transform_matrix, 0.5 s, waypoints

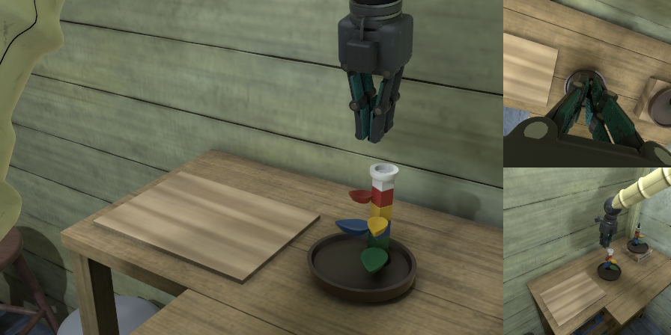R 786 -240 1012, 14 -1 -99, -7 -100 0, 8. Camera 13 -518 1331, 77 47 -43, 52 -86 -2
matrix: 0.988 -0.065 0.138 0.786 -0.065 -0.998 -0.005 -0.240 0.138 -0.004 -0.990 1.012; gripper: 0.008

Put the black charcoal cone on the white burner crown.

matrix: 0.989 -0.065 0.131 0.756 -0.064 -0.998 -0.008 -0.269 0.131 0.000 -0.991 1.017; gripper: 0.007
